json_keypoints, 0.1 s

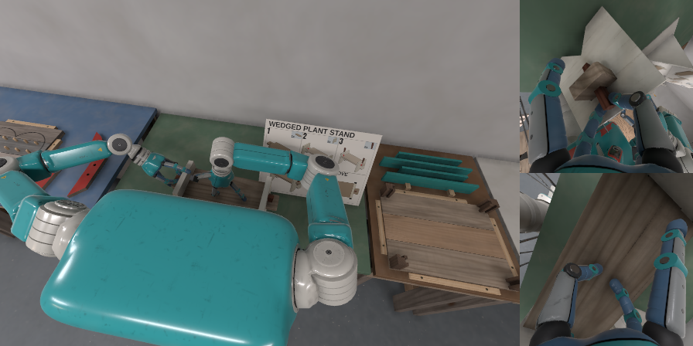R 329 46 135, 1 15 -99, 97 -25 -3, 19, tips 0 -16 122, 93 0 112, 0 16 122, -96 0 108. L 336 200 149, -4 -75 -66, 100 -4 -2, 5, tips 0 13 122, 76 0 121, 0 -5 122, -76 0 121. Base. Camera -92 -152 878, 57 8 -82, 17 -99 2
{"right": {"points": [327.5, 27.1, 253.6, 309.8, 50.5, 135.6, 347.3, 40.7, 134.4], "thumb": [0.0, -16.4, 122.4], "index": [92.6, 0.0, 111.8], "middle": [0.0, 15.8, 121.6], "ring": [-96.1, 0.0, 108.3]}, "left": {"points": [341.2, 290.5, 227.9, 348.6, 199.8, 148.6, 323.5, 200.9, 149.0], "thumb": [0.0, 13.1, 122.0], "index": [75.6, 0.0, 121.4], "middle": [0.0, -5.5, 122.3], "ring": [-75.5, 0.0, 121.5]}, "base": [0.0, 0.0, 0.000]}

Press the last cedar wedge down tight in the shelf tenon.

{"right": {"points": [327.4, 27.0, 245.3, 315.5, 48.0, 127.1, 340.1, 41.6, 126.2], "thumb": [0.0, -8.8, 119.4], "index": [93.1, 0.0, 111.3], "middle": [0.0, 5.8, 118.1], "ring": [-92.6, 0.0, 111.3]}, "left": {"points": [341.3, 290.6, 227.5, 345.9, 200.0, 148.3, 326.0, 200.9, 148.7], "thumb": [0.0, -10.4, 105.9], "index": [75.3, 0.0, 121.6], "middle": [0.0, 24.7, 96.1], "ring": [-75.6, 0.0, 121.4]}}
